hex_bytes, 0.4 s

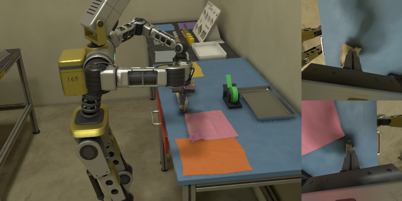R 112 784 1555, -7 98 17, -100 -7 1, 2. L 117 777 1744, -6 98 -17, 100 7 7, 2. Base. Camera 1713, -3 44 90, 100 6 0

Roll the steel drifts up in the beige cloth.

7A06C783A7AC80B80FFFF84F93B83085B8167F2FD2800800800
